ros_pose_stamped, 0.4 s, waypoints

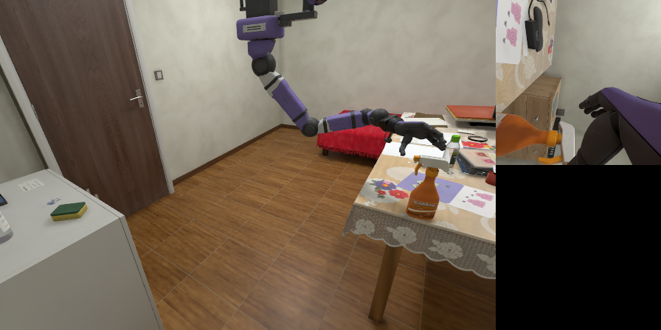R 661 -165 214, 16 -90 -41, 95 3 30, 93, tips 15 -10 122, 21 103 119, 4 105 123, -12 106 119, -28 102 98. Base. Camera 478 -1123 562, -43 80 -43, 89 44 -6
pose: {position: {x: 0.6609, y: -0.1652, z: 0.2137}, orientation: {x: 0.640, y: 0.543, z: -0.276, w: 0.468}}
gripper: {position: 0.0931}
thumb: {thumb_x: 0.0146, thumb_y: -0.0097, thumb_z: 0.1221}
index: {index_x: 0.0214, index_y: 0.1033, index_z: 0.1191}
middle: {middle_x: 0.0042, middle_y: 0.1050, middle_z: 0.1231}
ring: {ring_x: -0.0124, ring_y: 0.1058, ring_z: 0.1193}
little: {little_x: -0.0282, little_y: 0.1015, little_z: 0.0984}
base: {forward: 0.0000, left: 0.0000, turn_left: 0.000}

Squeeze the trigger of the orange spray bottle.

pose: {position: {x: 0.6768, y: -0.2079, z: 0.2024}, orientation: {x: 0.635, y: 0.545, z: -0.276, w: 0.473}}
thumb: {thumb_x: 0.0146, thumb_y: -0.0090, thumb_z: 0.1221}
index: {index_x: 0.0214, index_y: 0.1030, index_z: 0.1196}
middle: {middle_x: 0.0040, middle_y: 0.1047, middle_z: 0.1230}
ring: {ring_x: -0.0123, ring_y: 0.1051, ring_z: 0.1197}
little: {little_x: -0.0281, little_y: 0.1015, little_z: 0.0980}
base: {forward: 0.0000, left: -0.0001, turn_left: 0.000}
